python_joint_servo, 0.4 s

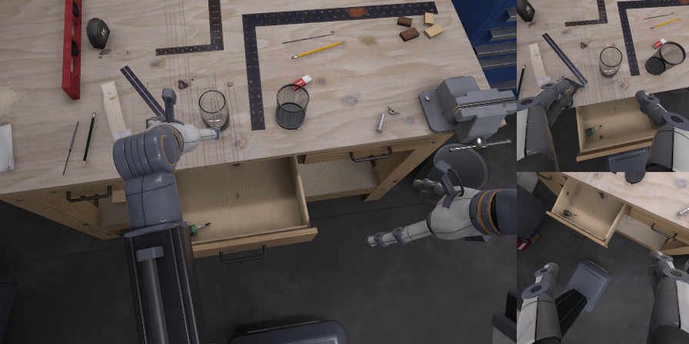R joints 14 112 13 24 -101 52, 504 -179 428, 26 35 -90, 54 -83 -17, 126, tips 0 -75 146, 12 74 147, -12 74 147. L joints 4 100 145 10 -65 72, 749 178 387, 59 -12 -80, -21 -98 -1, 95, tips 0 57 146, 12 -55 147, -12 -55 147. Torso joints 701. Camera 399 81 1018, 35 -5 -94, -15 -99 -1
right.servo_j([0.240, 1.963, 0.013, 0.423, -1.756, 0.913])
right.gripper.move(0.126)
right.move_thumb(0.000, -0.075, 0.146)
right.move_index(0.012, 0.074, 0.147)
right.move_middle(-0.012, 0.074, 0.147)
left.servo_j([0.068, 1.750, 0.145, 0.178, -1.133, 1.261])
left.gripper.move(0.095)
left.move_thumb(0.000, 0.057, 0.146)
left.move_index(0.012, -0.055, 0.147)
left.move_middle(-0.012, -0.055, 0.147)
torso.move(0.701)

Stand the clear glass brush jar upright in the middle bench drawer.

left.servo_j([-0.038, 1.674, 0.221, 0.020, -1.062, 1.540])
left.gripper.move(0.096)
left.move_thumb(0.000, 0.057, 0.145)
left.move_index(0.012, -0.056, 0.147)
left.move_middle(-0.012, -0.056, 0.147)
